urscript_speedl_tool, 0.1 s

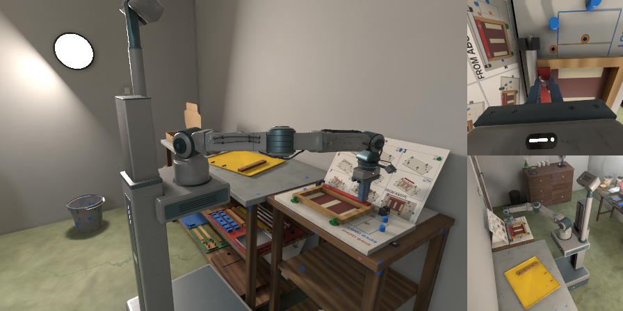R 502 457 925, 1 100 0, -83 0 -55, 17. Base. Camera 522, 0 29 96, 100 1 0

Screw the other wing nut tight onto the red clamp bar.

speedl(in_tool([0.000, 0.000, 0.000, 0.00, 0.00, 0.00]), a=5)
rq_move(171)
set_base([0.000, 0.000, 0.00])
